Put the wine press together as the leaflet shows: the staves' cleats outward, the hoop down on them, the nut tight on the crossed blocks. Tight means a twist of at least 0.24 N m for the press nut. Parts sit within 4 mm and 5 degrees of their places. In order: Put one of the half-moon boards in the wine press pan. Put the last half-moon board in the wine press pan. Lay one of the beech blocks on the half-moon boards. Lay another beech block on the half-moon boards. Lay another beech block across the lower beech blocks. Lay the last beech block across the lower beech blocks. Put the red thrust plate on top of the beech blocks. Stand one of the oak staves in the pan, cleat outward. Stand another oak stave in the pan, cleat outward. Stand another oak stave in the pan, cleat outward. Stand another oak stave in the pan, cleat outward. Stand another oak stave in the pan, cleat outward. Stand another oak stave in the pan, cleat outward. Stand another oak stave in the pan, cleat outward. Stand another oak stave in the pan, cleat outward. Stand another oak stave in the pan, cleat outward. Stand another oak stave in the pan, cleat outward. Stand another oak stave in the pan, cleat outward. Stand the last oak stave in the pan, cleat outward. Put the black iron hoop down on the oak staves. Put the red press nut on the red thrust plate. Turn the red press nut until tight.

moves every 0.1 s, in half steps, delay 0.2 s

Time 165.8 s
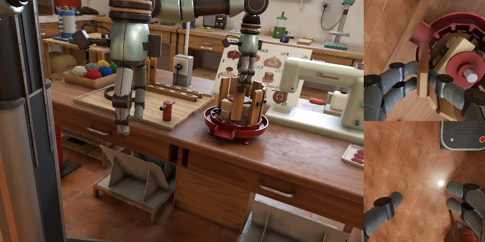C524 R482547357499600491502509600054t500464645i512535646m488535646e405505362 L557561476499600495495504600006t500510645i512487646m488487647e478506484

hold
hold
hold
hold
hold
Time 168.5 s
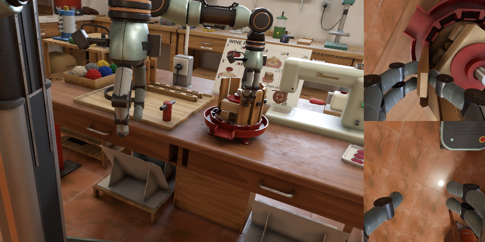C524 R482547358499600491502509600054t500464645i512535646m488535646e405505362 L560572478500600496495504600007t500511646i512486646m488487647e481506485

L493452508t500503500i500497500m500497500
L482454519t500504500i500496500m500496500
L460466547500504500500t500513500i500489500m500490500
L441482576500508500500t500511500i500492500m500492500
L427494597500514500500
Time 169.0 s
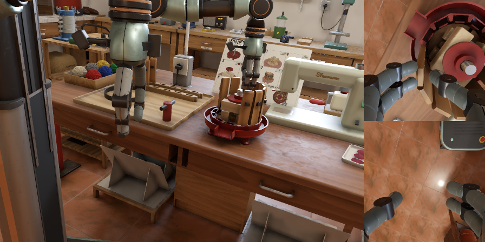C524 R482547357499600491502509600054t500464645i512535646m488535646e405505362 L556562482500600496496504600019t500517646i512481647m488481647e476507489

L422498604502518501500
L423502608502518501500
L426506611502518501500
L434512608500518500500
L439518604500516500500
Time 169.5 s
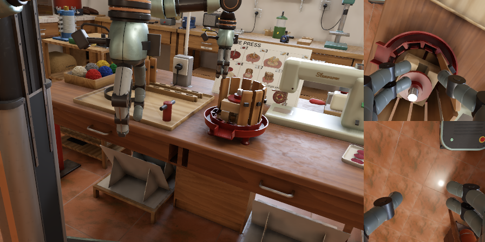C524 R482546358499600491502509600054t500464645i512535646m488535646e405505362 L537562510500600498511502599033t500525646i512476647m488476647e458506518

L452518587500510500500
L461520573
L474516548
L484510533
L493502512
